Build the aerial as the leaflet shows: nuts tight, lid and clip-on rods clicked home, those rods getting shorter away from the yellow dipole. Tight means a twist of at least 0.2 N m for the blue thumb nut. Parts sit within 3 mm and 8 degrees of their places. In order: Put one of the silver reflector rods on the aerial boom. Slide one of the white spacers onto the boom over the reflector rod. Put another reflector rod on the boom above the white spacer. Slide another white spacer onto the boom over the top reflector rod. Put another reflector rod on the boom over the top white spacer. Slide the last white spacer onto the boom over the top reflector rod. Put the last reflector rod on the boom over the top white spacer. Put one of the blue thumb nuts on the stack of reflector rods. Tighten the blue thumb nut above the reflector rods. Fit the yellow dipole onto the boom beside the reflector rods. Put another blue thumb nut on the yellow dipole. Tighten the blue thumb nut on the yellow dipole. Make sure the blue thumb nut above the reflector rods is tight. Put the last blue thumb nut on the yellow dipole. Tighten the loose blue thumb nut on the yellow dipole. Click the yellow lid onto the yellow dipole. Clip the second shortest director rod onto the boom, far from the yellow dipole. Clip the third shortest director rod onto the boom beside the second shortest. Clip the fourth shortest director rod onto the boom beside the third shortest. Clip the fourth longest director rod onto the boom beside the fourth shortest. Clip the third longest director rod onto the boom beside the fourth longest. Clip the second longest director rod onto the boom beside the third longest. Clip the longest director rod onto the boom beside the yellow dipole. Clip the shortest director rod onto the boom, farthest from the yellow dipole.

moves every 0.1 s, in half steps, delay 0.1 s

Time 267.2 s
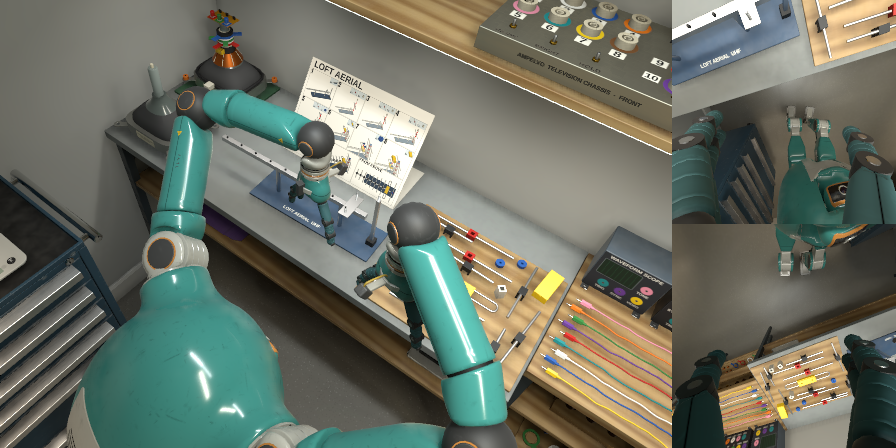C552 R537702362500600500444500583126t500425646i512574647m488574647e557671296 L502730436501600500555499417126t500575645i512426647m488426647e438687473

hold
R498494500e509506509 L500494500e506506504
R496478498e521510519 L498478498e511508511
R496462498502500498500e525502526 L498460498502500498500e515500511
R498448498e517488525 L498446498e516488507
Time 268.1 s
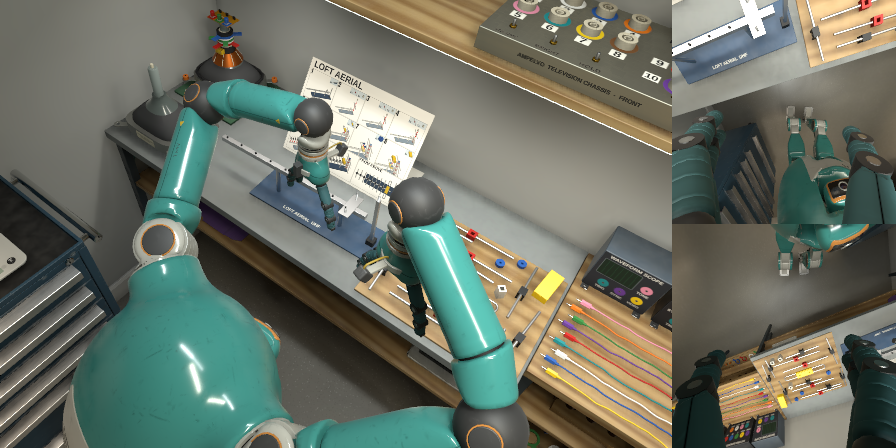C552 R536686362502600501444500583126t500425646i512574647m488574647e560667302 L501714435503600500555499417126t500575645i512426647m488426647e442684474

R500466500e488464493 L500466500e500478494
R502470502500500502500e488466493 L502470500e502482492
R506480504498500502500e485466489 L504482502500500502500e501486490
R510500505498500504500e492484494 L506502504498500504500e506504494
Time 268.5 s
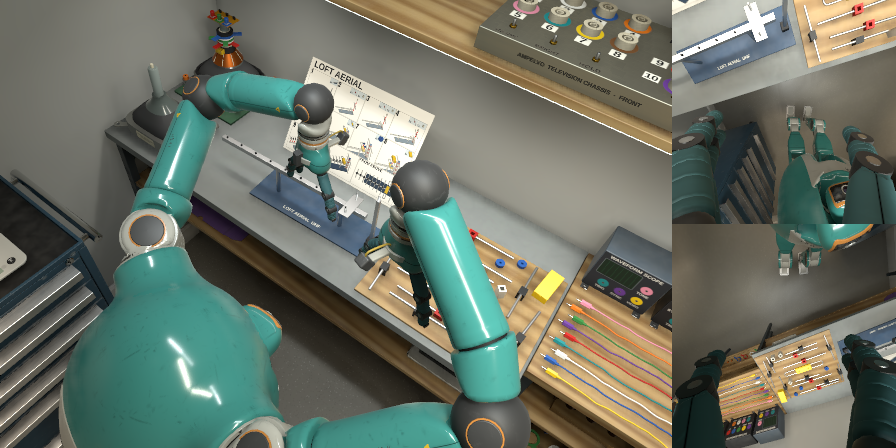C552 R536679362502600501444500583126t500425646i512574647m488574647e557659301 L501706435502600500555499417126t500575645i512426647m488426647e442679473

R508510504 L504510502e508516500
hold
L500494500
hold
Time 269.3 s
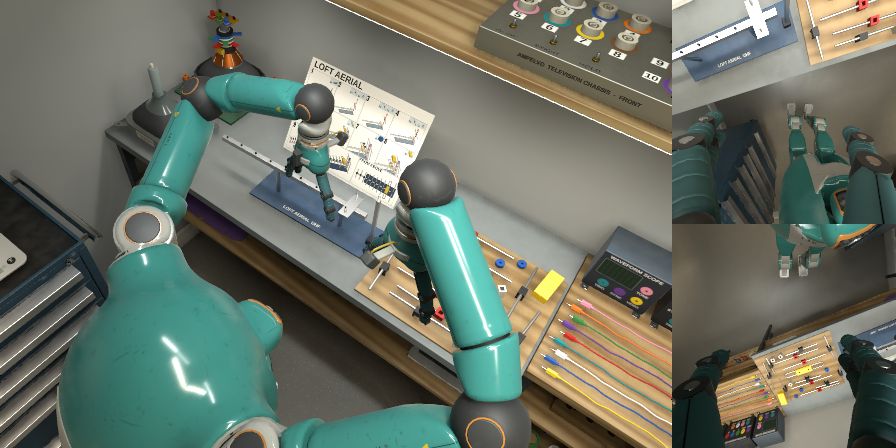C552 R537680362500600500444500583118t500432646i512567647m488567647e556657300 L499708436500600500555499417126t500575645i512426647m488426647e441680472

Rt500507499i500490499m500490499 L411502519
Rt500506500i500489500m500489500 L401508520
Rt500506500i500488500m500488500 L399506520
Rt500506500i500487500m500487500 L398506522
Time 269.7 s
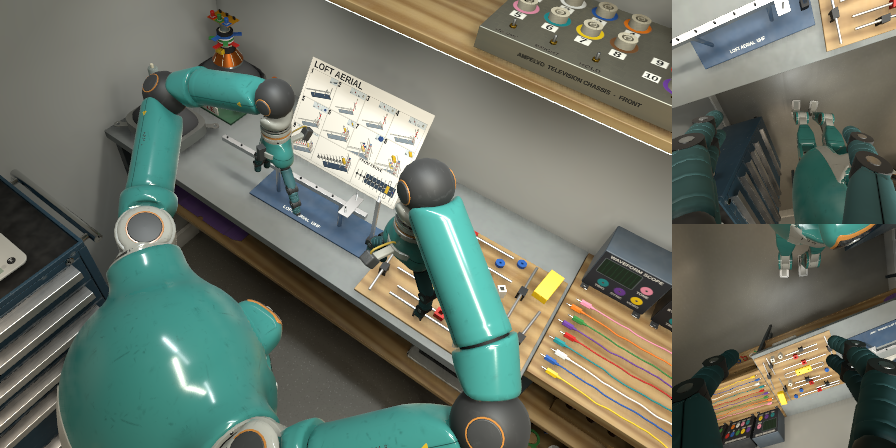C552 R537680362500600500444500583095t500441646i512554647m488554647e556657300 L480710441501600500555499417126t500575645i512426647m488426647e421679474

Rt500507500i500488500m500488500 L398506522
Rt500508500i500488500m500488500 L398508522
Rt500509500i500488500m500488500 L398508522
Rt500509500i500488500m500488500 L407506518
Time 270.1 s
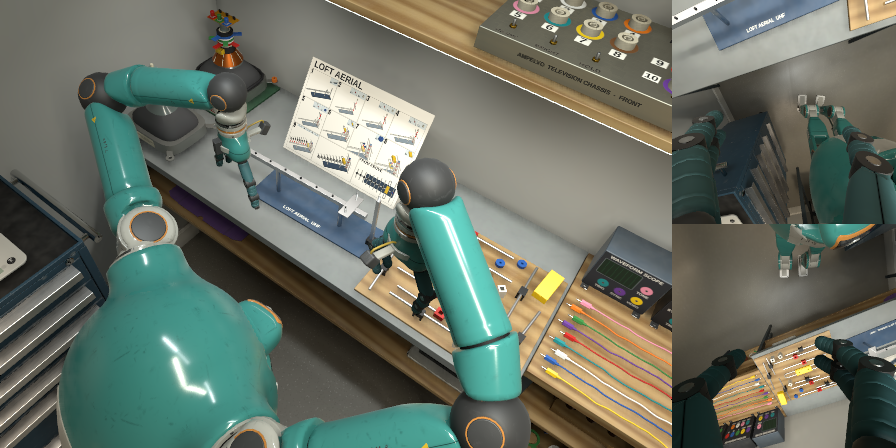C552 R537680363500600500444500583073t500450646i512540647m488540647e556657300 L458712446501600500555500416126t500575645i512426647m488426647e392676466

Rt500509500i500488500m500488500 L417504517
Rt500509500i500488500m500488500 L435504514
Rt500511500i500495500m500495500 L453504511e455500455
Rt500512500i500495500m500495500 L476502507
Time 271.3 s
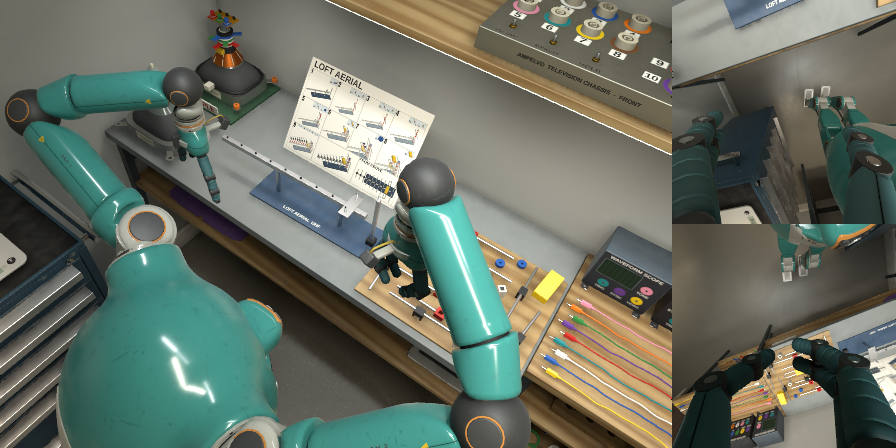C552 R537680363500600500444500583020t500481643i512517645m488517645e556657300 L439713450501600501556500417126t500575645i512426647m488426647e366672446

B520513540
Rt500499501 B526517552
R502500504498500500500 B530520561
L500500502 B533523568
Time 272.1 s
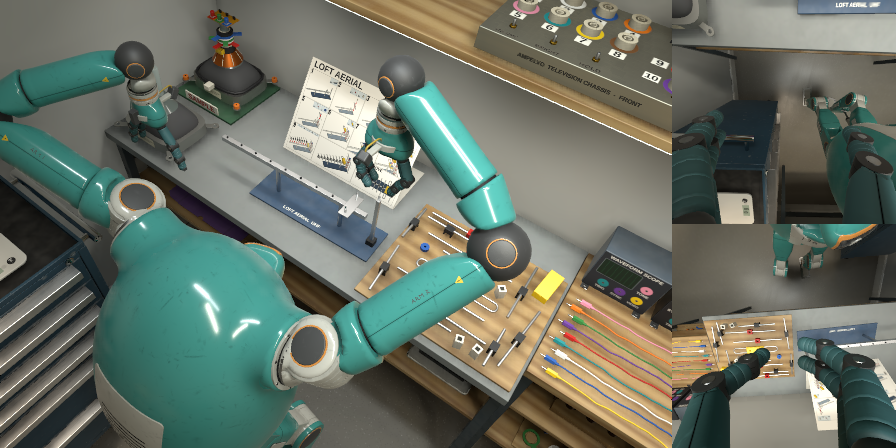C552 R532680422500600500419500558030t500476646i512523646m488523646e571657364 L410713469501600501581500441126t500575645i512426647m488426647e345672441

B527518557
B522515546
B516510533
B509506519
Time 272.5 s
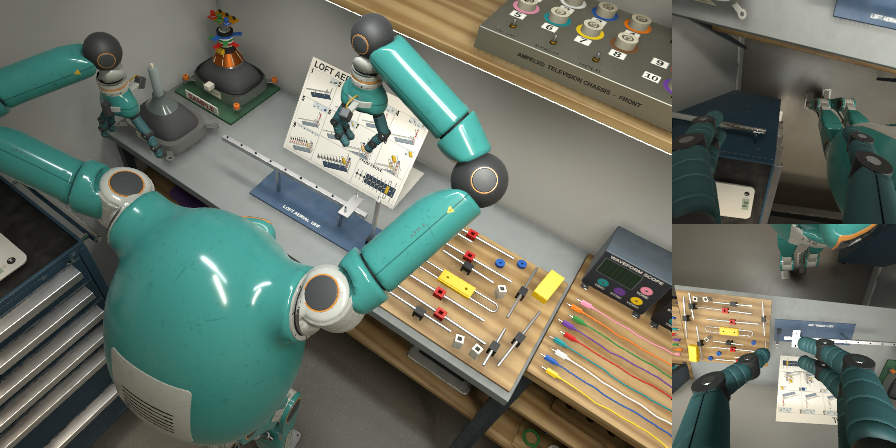C552 R522680447500600500410501545030t500476646i512523646m488523646e570657400 L395713475501600501589500455126t500575645i512426647m488426647e334672435

hold
hold
hold
hold
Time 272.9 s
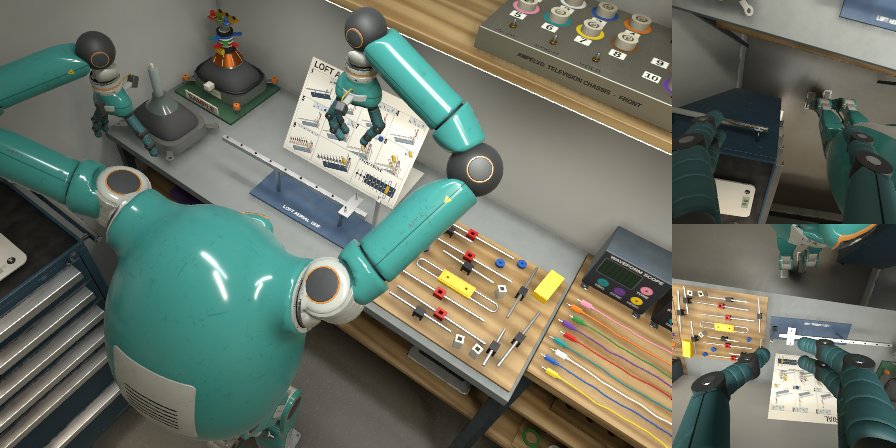C552 R521680449500600500410500543030t500476646i512523646m488523646e569657406 L393713474501600501590500457126t500575645i512426647m488426647e332672434

hold
hold
hold
hold
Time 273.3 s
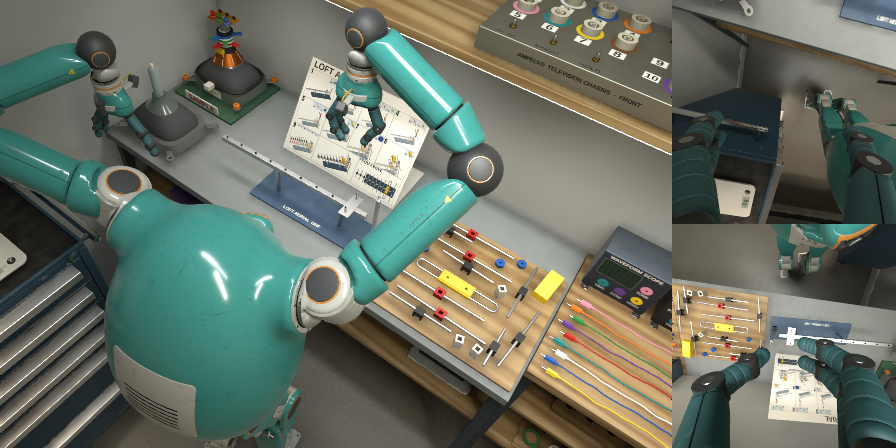C552 R521680450500600500410500543030t500476646i512523646m488523646e569657406 L393713475500600501590500457126t500575645i512426647m488426647e332672434

R512518495500492500500e513504485
R527540492500484500500e526508466
R541562484500476500500e537514448
R551574479500470500500e543526445
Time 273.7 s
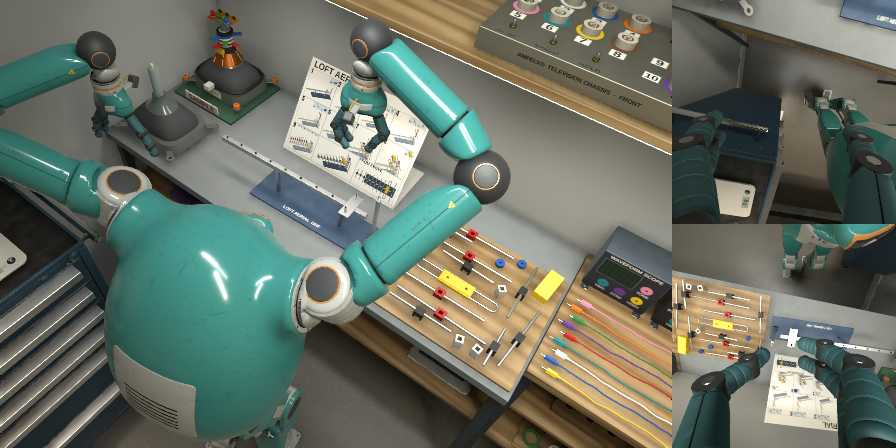C552 R525686448501600500406500535030t500476646i512523646m488523646e572658403 L393713475500600501590500456126t500575645i512426647m488426647e332672434

R557584479500466500500e547542449
R559586480500466500500
R557584479500466500500
R555584477502464500500
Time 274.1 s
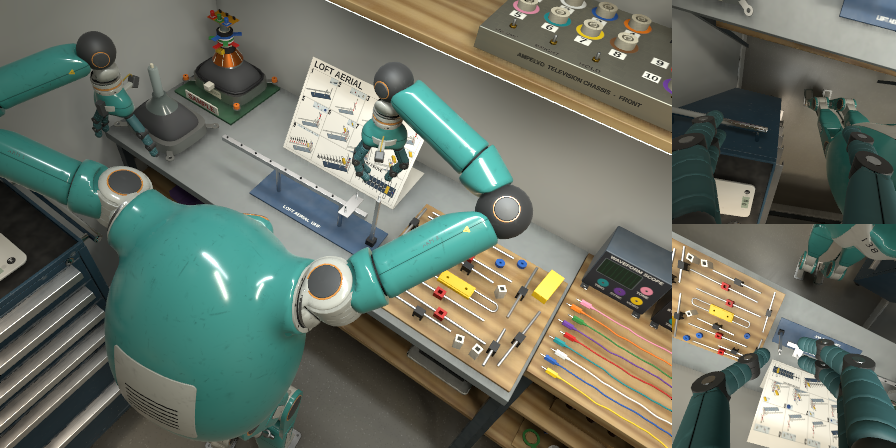C552 R537704444500600500401500511030t500476646i512523646m488523646e582666391 L393713475500600501590500457126t500575645i512426647m488426647e332673434

R555586477500464500500
R557584479500466500500
R557584479500466500500
R557586477500466500500
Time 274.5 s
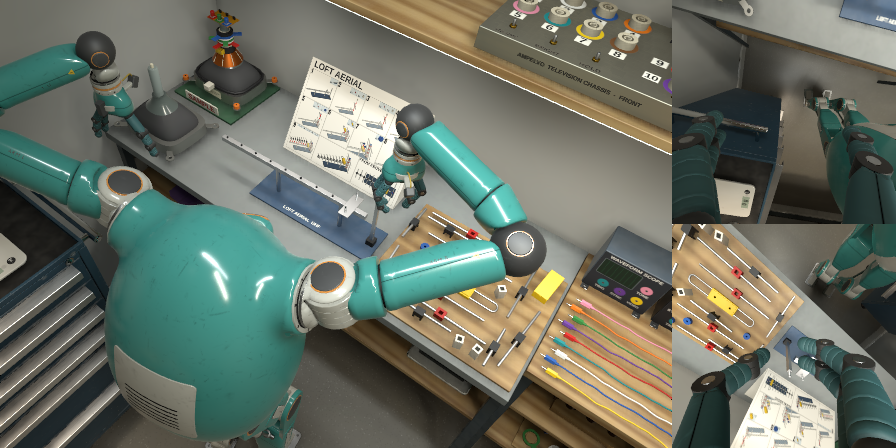C552 R549722439500600500401500485030t500476646i512523646m488523646e588676379 L393713475501600501590500457126t500575645i512426647m488426647e332673434

R557586477500466500500
R557586479500464498500
R557584479500464498500
R557584479500466500500
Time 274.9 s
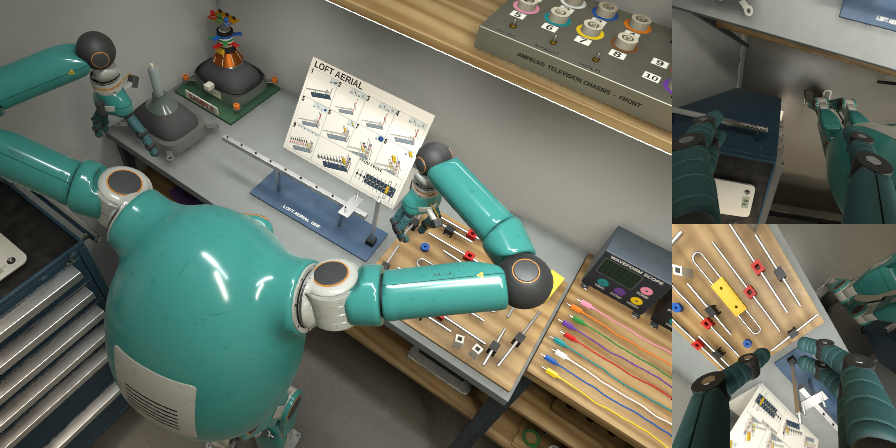C552 R562741434500600500409500459030t500476646i512523646m488523646e591682367 L393713474501600501590500457126t500575645i512426647m488426647e332673434

R557584479502466500500
R557584477502464500500
R557586477500464498500
R555586479500466498500
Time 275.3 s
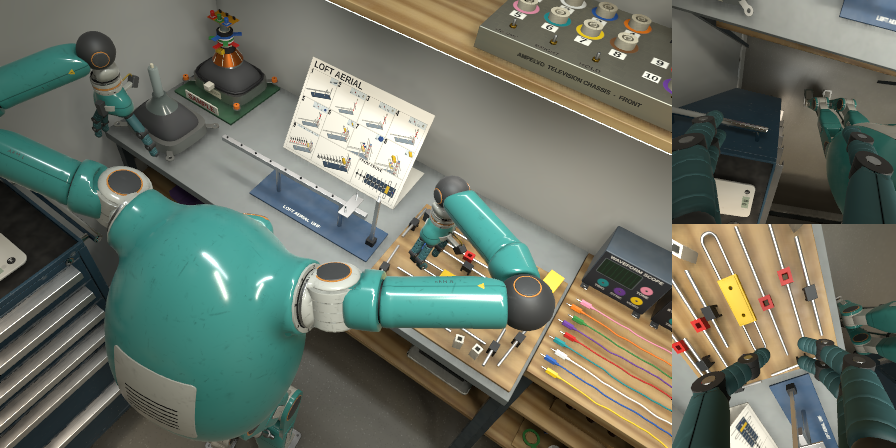C552 R574760430500600500422500437030t500476646i512523646m488523646e591686359 L393713475501600501590500457126t500575645i512426647m488426647e332673434

R551578481500468500500
R547568483500472500500
R535554486500478498500
R523538489502484498500
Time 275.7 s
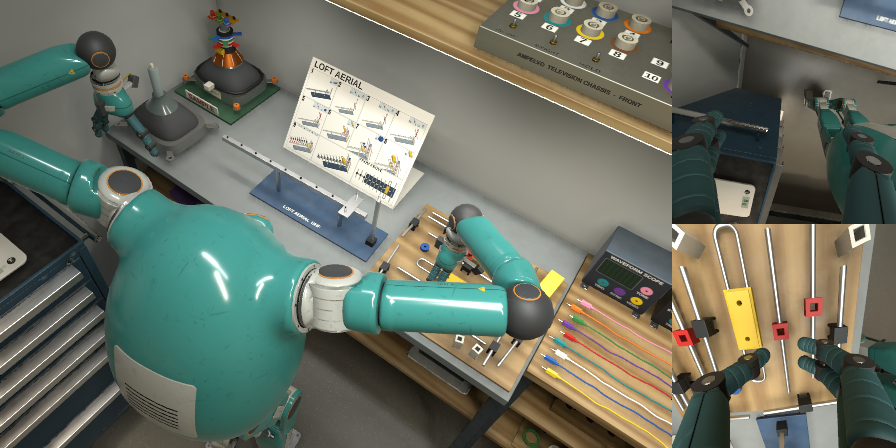C552 R585776426500600499438499421030t500476646i512523646m488523646e591690357 L393713475500600501590500457126t500575645i512426647m488426647e332673434

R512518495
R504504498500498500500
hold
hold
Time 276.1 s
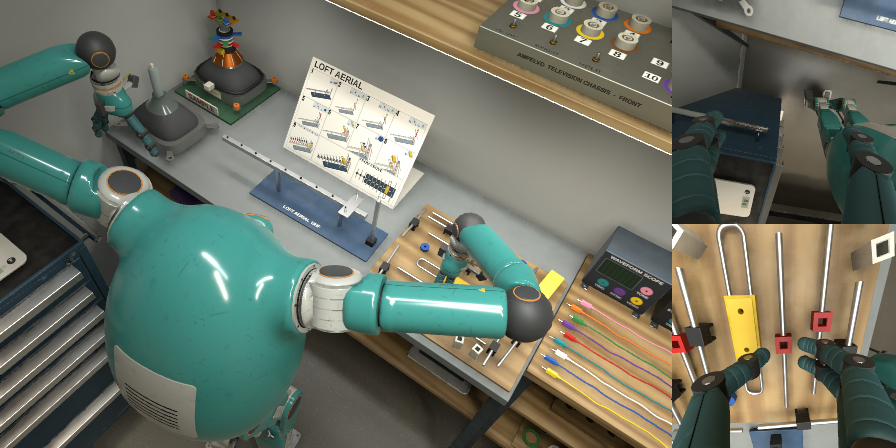C552 R587780425500600500443500418030t500476646i512523646m488523646e591691356 L393713475500600501590500457126t500575645i512426647m488426647e332673434

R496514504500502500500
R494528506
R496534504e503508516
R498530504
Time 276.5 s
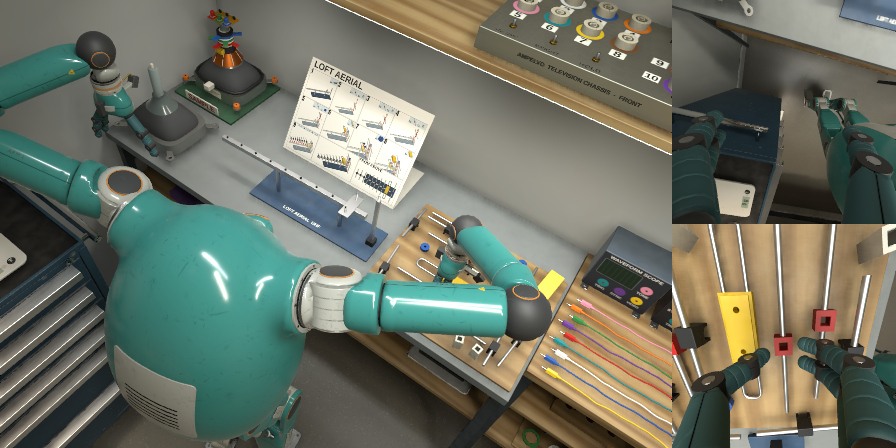C552 R586784425500600500442500419030t500476646i512523646m488523646e592693358 L393713475500600501590500457126t500575645i512426647m488426647e332673434

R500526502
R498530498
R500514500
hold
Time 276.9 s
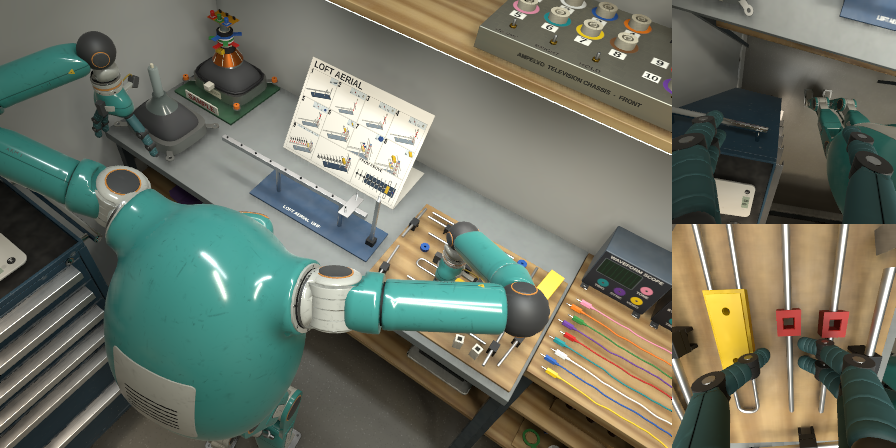C552 R586789426500600500442500419030t500476646i512523646m488523646e592695360 L393713475500600501590500457126t500575645i512426647m488426647e332672434

hold
R500478500
R500458500
R500452500
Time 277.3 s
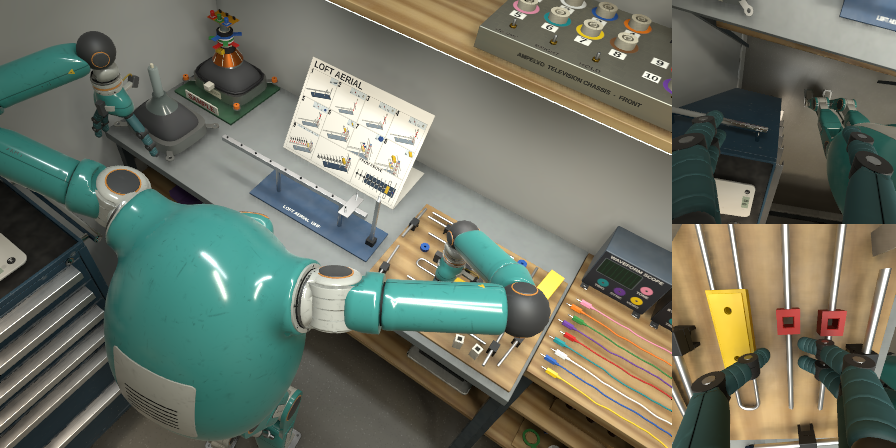C552 R586786426500600500442500419030t500476646i512523646m488523646e592694360 L393713475500600501590500457126t500575645i512426647m488426647e332672434

R500460500
R500476500
hold
hold
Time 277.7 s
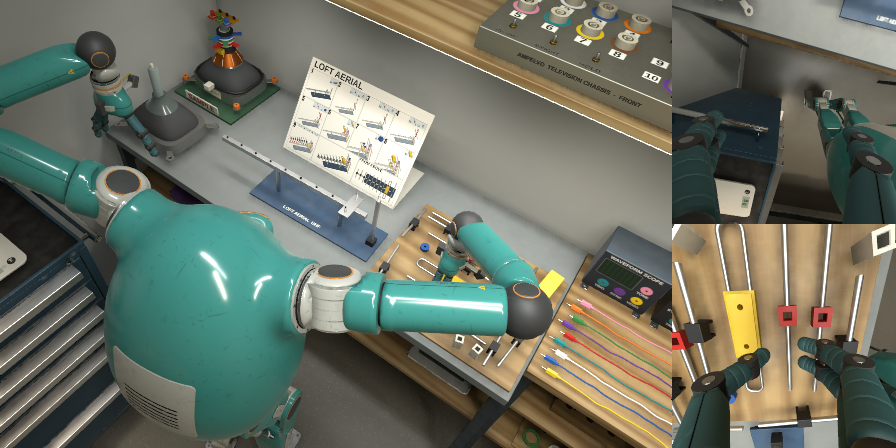C552 R586779426500600500442500419030t500476646i512523646m488523646e591691358 L393713475500600501590500457126t500575645i512426647m488426647e332672434

hold
R515502487496500504500
R530504474492502506500
R532508472492502506500
R525514477494500504500
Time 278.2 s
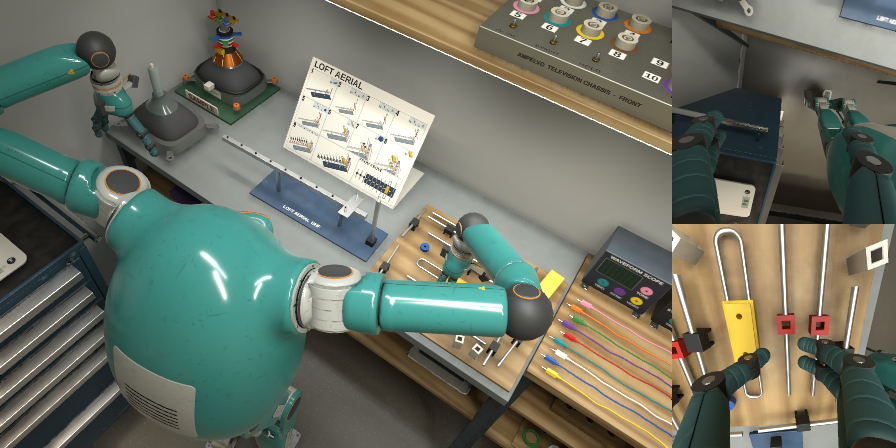C552 R589780423498600497442496419030t500476646i512523646m488523646e591691357 L393713475500600501590500457126t500575645i512426647m488426647e332672434

R515524487
R506534496
R500536500
R500532500
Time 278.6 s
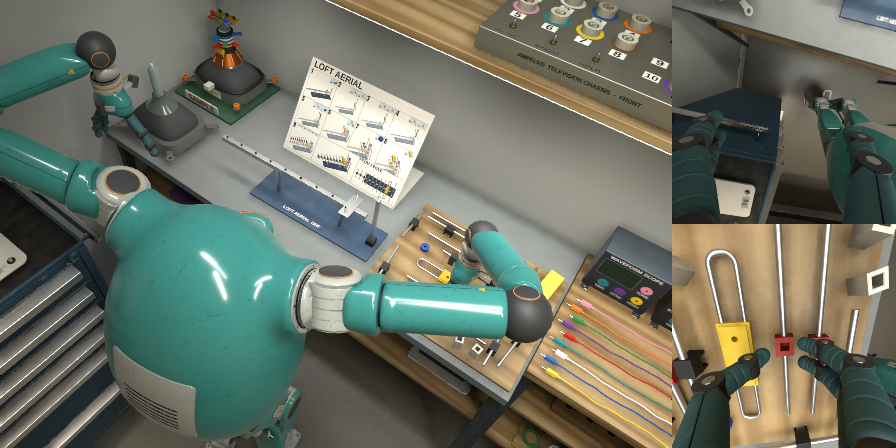C552 R593785420496600494442493419030t500476646i512523646m488523646e591692357 L393713475500600501590500457126t500575645i512426647m488426647e332672434

R500518500
R500506500
hold
hold
Rt500505500i500496500m500496500
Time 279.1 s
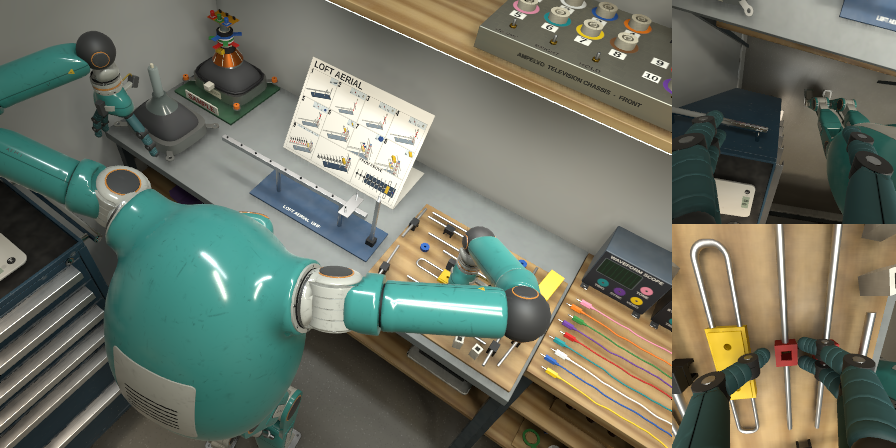C552 R593789420496600494442493419030t500476646i512523646m488523646e592694358 L393713475500600501590500457126t500575645i512426647m488426647e332672434

hold
Rt500505500
Rt500505500i500496500m500496500
Rt500501500i500496500m500496500
Rt500503499i500499500m500499500
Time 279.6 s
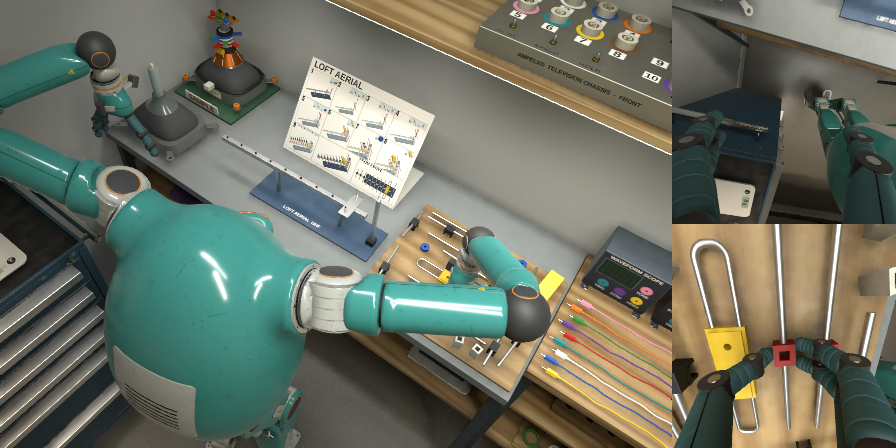C552 R593789420496600494442493419022t500481646i512519647m488519647e592694358 L393713475500600501590500457126t500575645i512426647m488426647e332672434

Rt500507497i500496498m500496498
Rt500513495i500493497m500493497
R500494500t500514495i500491497m500491497
R500482500i500491497m500491497
R500470500
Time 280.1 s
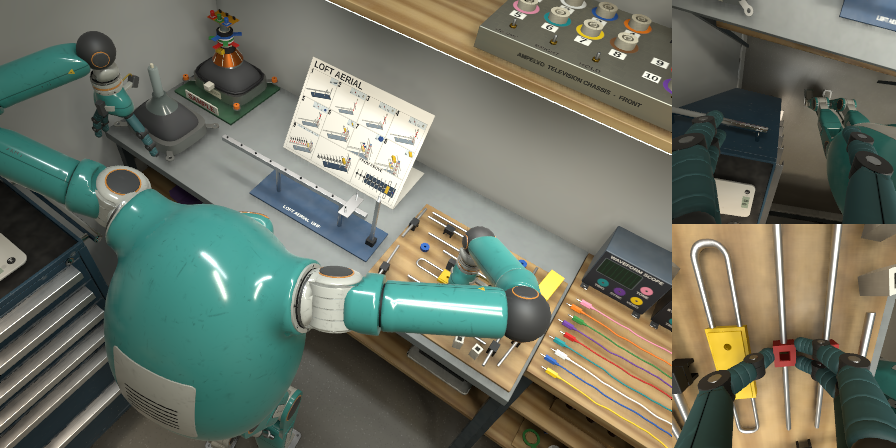C552 R593789420496600494442493419020t500482645i512519646m488519646e592694358 L393713475500600501590500457126t500575645i512426647m488426647e332672434

R500460500i500490497m500490497
R500460500
R500468500
R500480500
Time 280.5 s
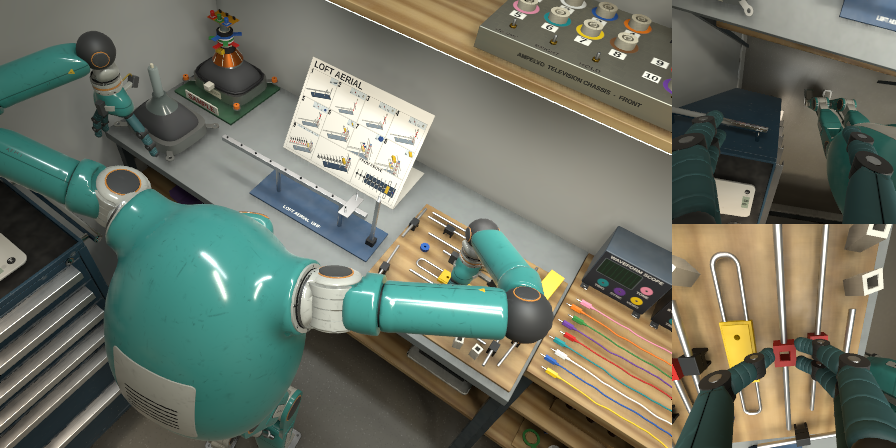C552 R593781420496600494442493419019t500483645i512519646m488519646e591691356 L393713475500600501590500457126t500575645i512426647m488426647e332672434

R500490500
hold
hold
R491490509500508502500
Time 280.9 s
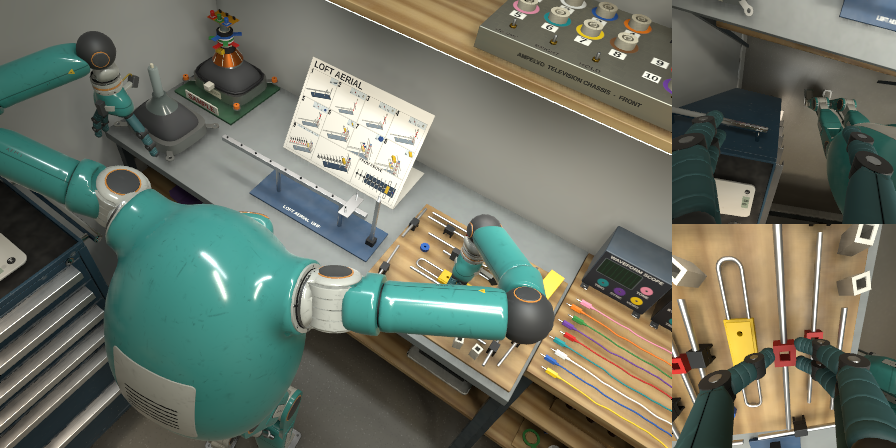C552 R593778420496600494442493419019t500483645i512519646m488519646e591690355 L393713475500600501590500457126t500575645i512426647m488426647e332672434

R483480519500518502500
R472470528500528500500
R466464534500534500500
R464460538500538500500
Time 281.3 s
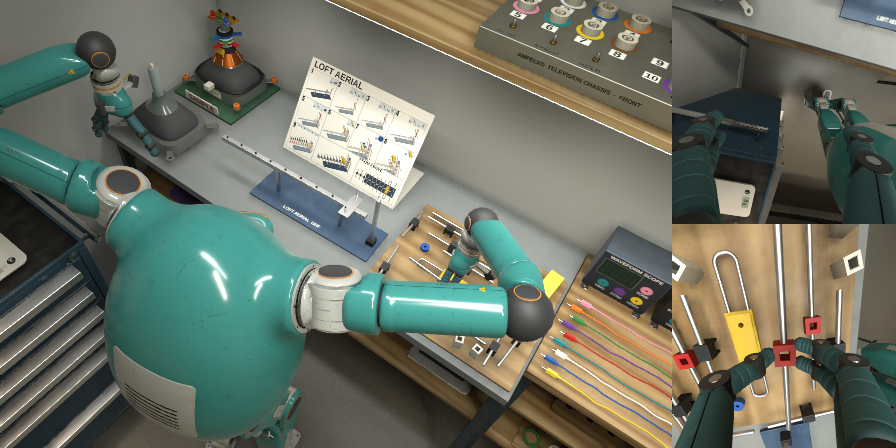C552 R589775423495600495432493427019t500483645i512519646m488519646e591690357 L393713475500600501590500457126t500575645i512426647m488426647e332672434

R464458538500538500500
R464460538498538500500
R464458538498538500500
R462458538500538500500e500490532
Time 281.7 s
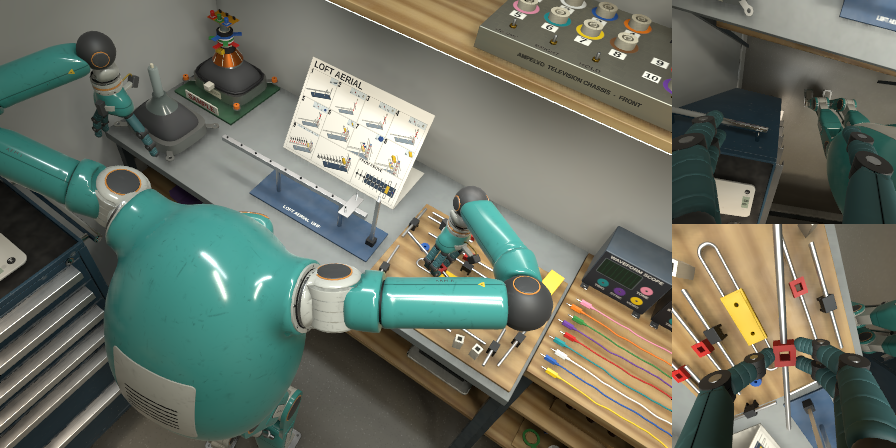C552 R581766431494600496414493449019t500483645i512519646m488519646e592690362 L393713475500600501590500457126t500575645i512426647m488426647e332672434

R462458538500538500500
R462460538500538500500
R464462538500538502500
R464458538500538502500
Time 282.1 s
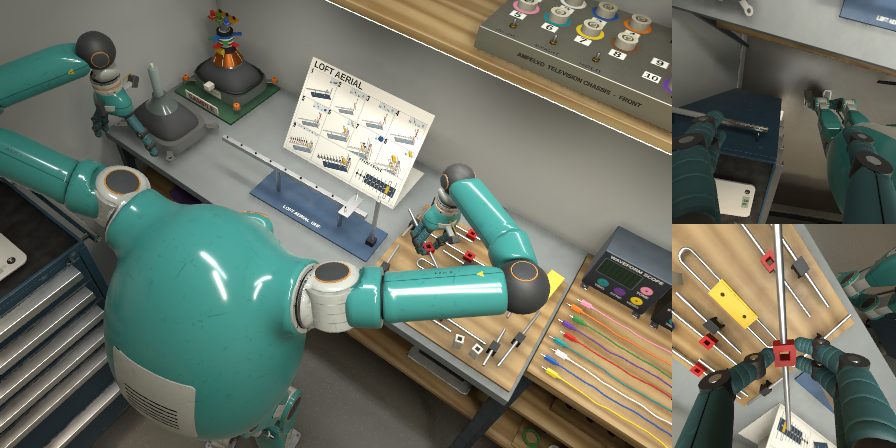C552 R573757440494600498403493475019t500483645i512519646m488519646e592688369 L393713475500600501590500457126t500575645i512426647m488426647e332671434

R464458538500538500500
R462458538500538500500
R464460538500538500500
R464460538500538500500
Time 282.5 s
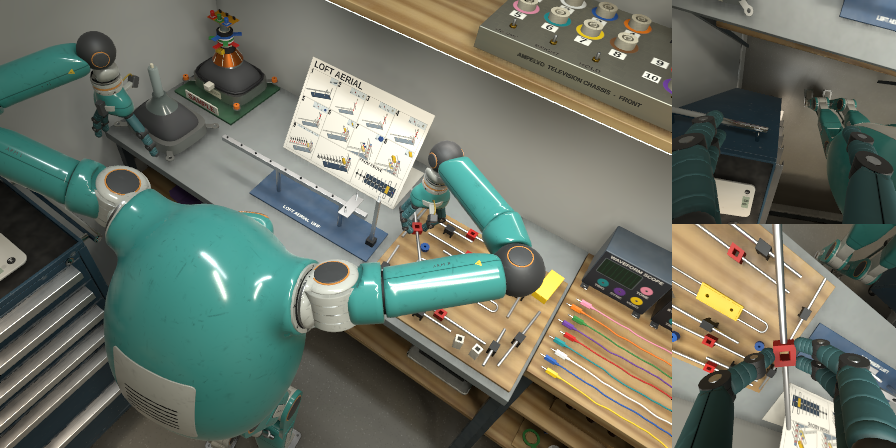C552 R565748448493600500400493503019t500483645i512519646m488519646e591687377 L393713475500600501590500457126t500575645i512426647m488426647e332671434

R462458538500540500500
R462460536500540500500
R464462536500538500500
R466468534498534500500
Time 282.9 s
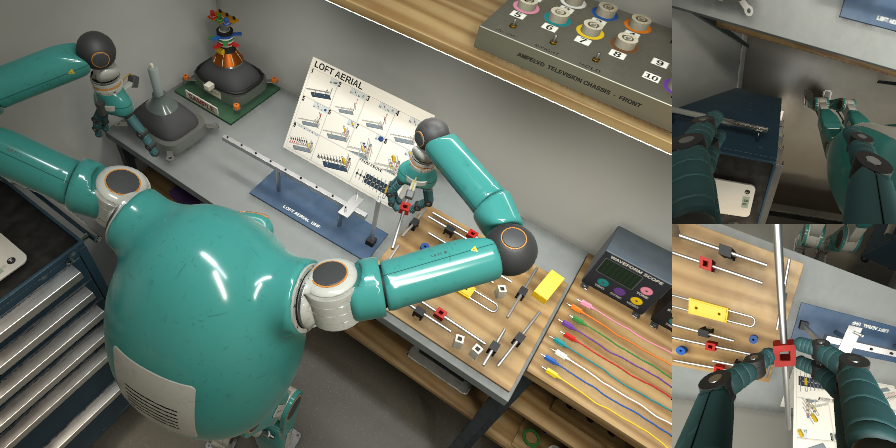C552 R557739456494600502406493532019t500483645i512519646m488519646e589685387 L393713475500600501590500457126t500575645i512426647m488426647e332671434

R468474532500532502500e486482539
R476482525500524500500
R485488517500518500500
R491492509
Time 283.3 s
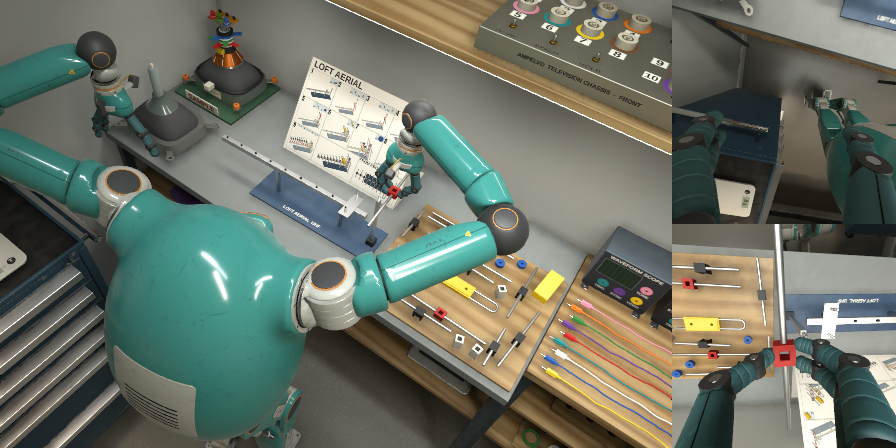C552 R550733463494600502416494553019t500483645i512519646m488519646e586682395 L393713475500600501590500456126t500575645i512426647m488426647e332672434

hold
hold
hold
hold
R484508501
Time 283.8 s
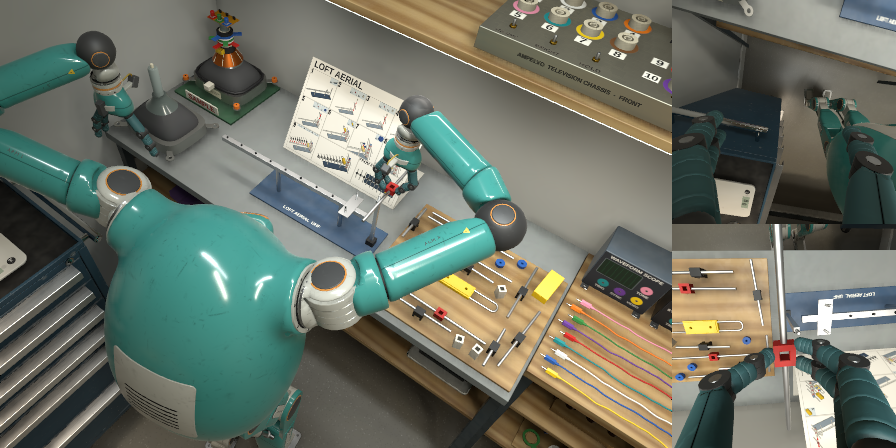C552 R549732464494600503418493556019t500483645i512519646m488519646e586682396 L393713475500600501590500457126t500575645i512426647m488426647e332672434

R472518504500500498500
R470524506
R476526505
R486528501500498500500
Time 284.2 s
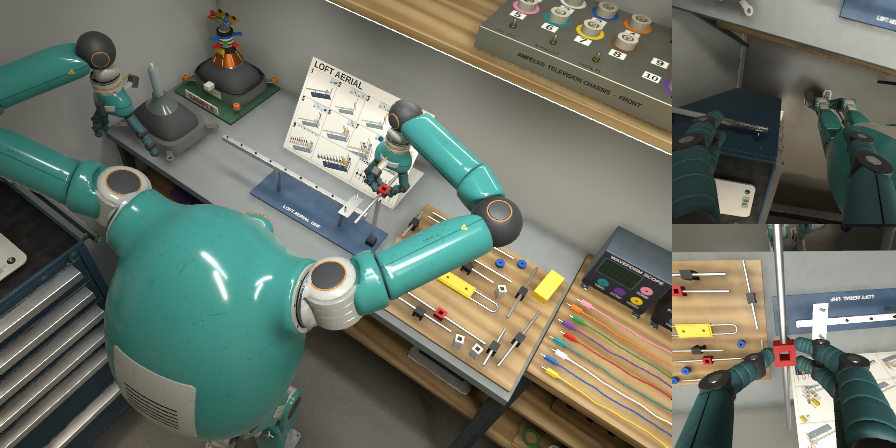C552 R544736465495600503418494556019t500483645i512519646m488519646e585683399 L393713475500600501590500457126t500575645i512426647m488426647e332672434

R496528500
R500524500
R500522500
R500520500
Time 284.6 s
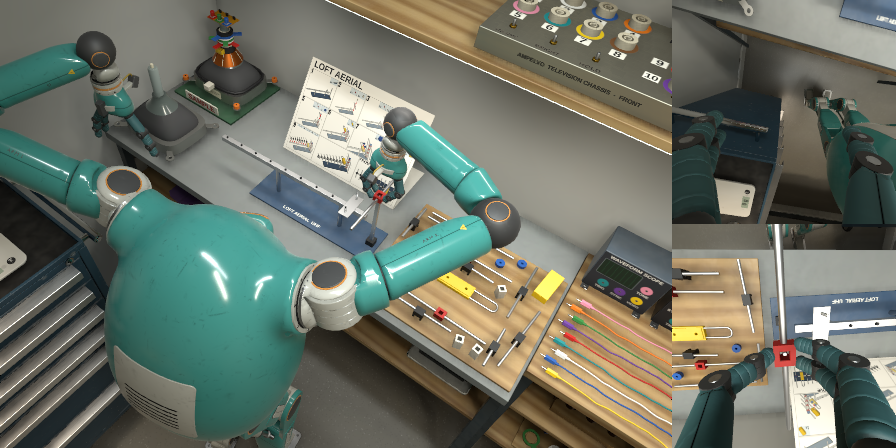C552 R543742465495600503417494556019t500483645i512519646m488519646e585685400 L393713475500600501590500457126t500575645i512426647m488426647e332672434

R500518500
hold
hold
R500504500
hold
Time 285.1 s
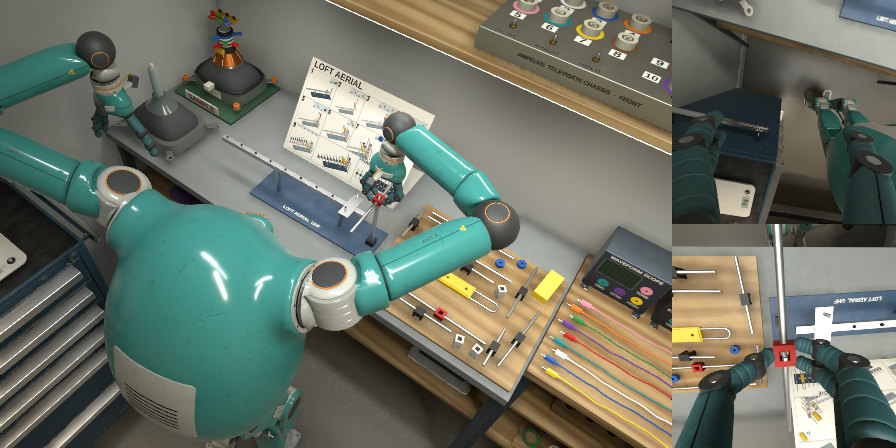C552 R543744465495600503417494556019t500483645i512519646m488519646e585687400 L393713475500600501590500457126t500575645i512426647m488426647e332672434

R500506500t500515494i500488496m500488496
R500518498t500524488i500480492m500481492
R500532498t500529485i500477490m500477490
R500536500i500476490m500477490
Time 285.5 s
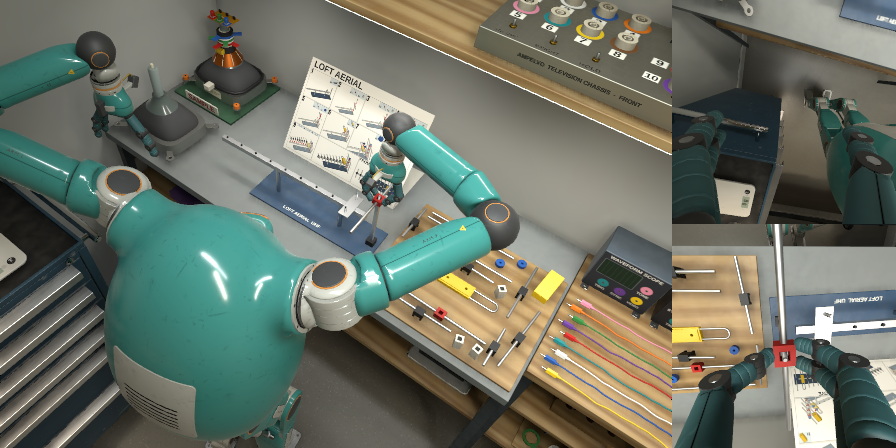C552 R543746465495600503417494556019t500483645i512518646m488518646e586687400 L393713474500600501590500457126t500575645i512426647m488426647e332672434

R500532500t500528485
R500522498m500477490
hold
hold
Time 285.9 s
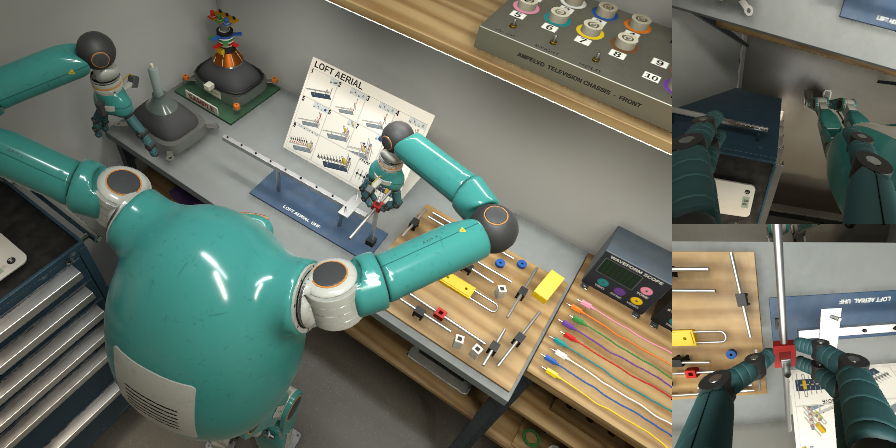C552 R543751465495600503417494556018t500483645i512518646m488518646e586690401 L393713475500600501590500457126t500575645i512426647m488426647e332672434

hold
Rt500515494i500488496m500488496
Rt500499500i500499500m500499500
Rt500498500i500501500m500501500
Rt500497500i500503500m500503500
Rt500497500i500503500m500503500
hold
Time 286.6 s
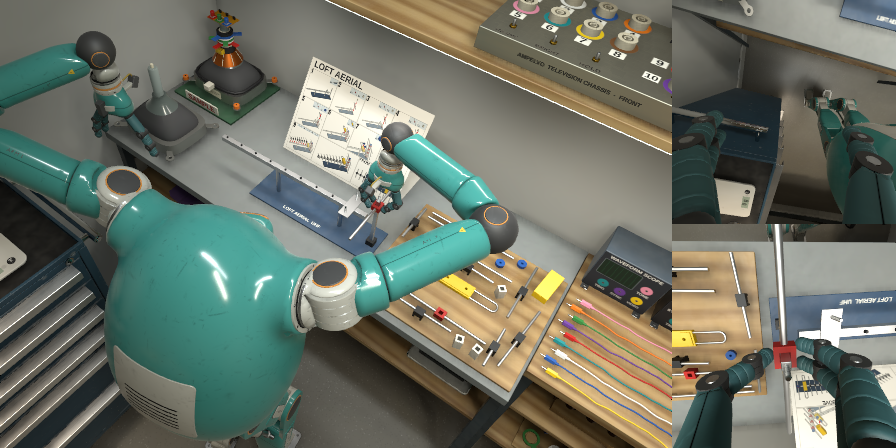C552 R543752465495600503417494556023t500480645i512521646m488521646e586690401 L393713475500600501590500457126t500575645i512426647m488426647e332672434

hold
Rt500498500
R500490500t500498500i500501500m500501500
R500470502t500498500
R500452502t500498500e496472498
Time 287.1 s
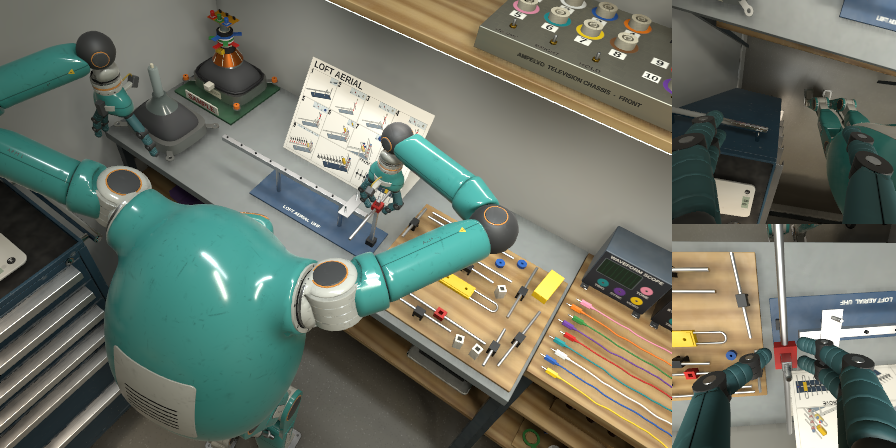C552 R543751465495600503417494556028t500477645i512522646m488522646e586690401 L393713475500600501590500457126t500575645i512426647m488426647e332672434

R500438500
R500440500
R500454500
R500472500
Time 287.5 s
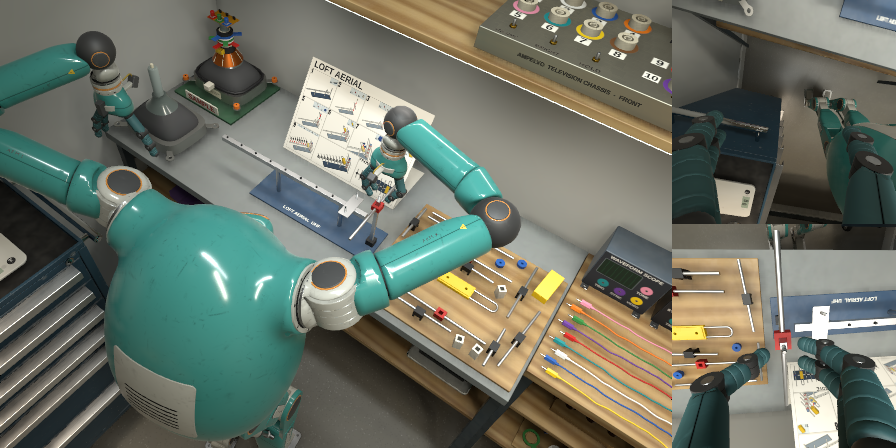C552 R543739465495600503417494556030t500476645i512523646m488523646e585684400 L393713475500600501590500457126t500575645i512426647m488426647e332672434

hold
R500498500
hold
hold
R513500481500498500500
